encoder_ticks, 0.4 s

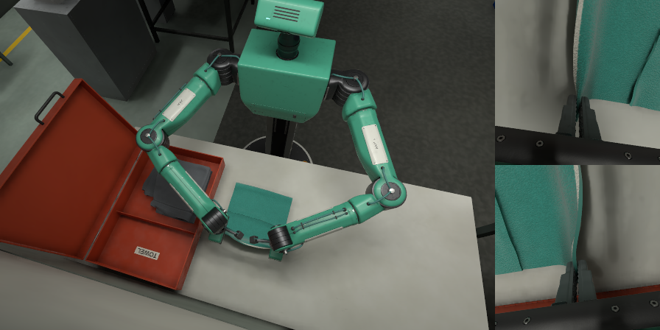R joints 83 26 -98 83 -96 78 -32, 646 -112 877, 0 0 -100, 100 1 0, 4. L joints 80 27 -94 83 82 -81 -33, 648 120 877, 0 0 -100, -100 1 0, 6. Torso joints 657. Base. Camera 820 89 1944, -42 -15 -89, -26 96 -4
2988,2346,933,2997,960,2938,1682,4,2960,2357,976,2997,2982,1132,1671,6,657,0,0,2048

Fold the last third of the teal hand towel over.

3012,2396,928,3144,907,2933,1786,6,2982,2412,969,3147,2932,1137,1773,7,656,0,0,2048
